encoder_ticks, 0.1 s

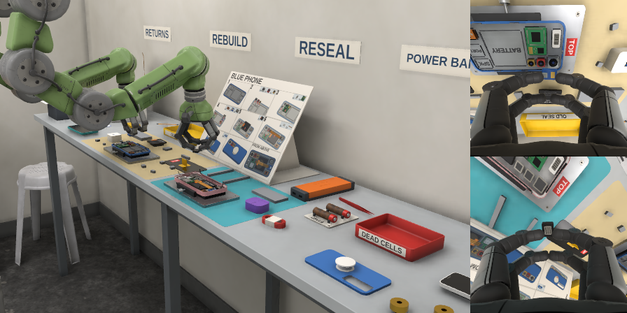R joints 1 -15 56 74 133 139 -2, 496 -183 83, 11 9 -99, -64 77 0, 11, tips 18 -14 132, 18 13 131, -18 7 128, -18 -7 128. L joints -1 -28 68 67 42 -122 -50, 475 195 54, 14 1 -99, 4 100 1, 16, tips 18 17 131, 18 -15 131, -18 -11 130, -18 11 129. Torso joints 739. Base. Camera -260 -1421 485, 56 78 -28, 81 -58 0
2061,1881,2680,2887,3556,3624,2031,11,18,-14,132,18,13,131,-18,7,128,-18,-7,128,2041,1727,2820,2813,2524,655,1484,16,18,17,131,18,-15,131,-18,-11,130,-18,11,129,739,0,0,2048

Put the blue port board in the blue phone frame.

2061,1881,2680,2887,3556,3624,2031,0,18,-9,129,17,6,128,-18,7,129,-18,-7,128,1949,1696,2841,2817,2511,665,1587,1,18,14,130,18,-11,130,-18,-10,129,-18,10,129,739,0,0,2048
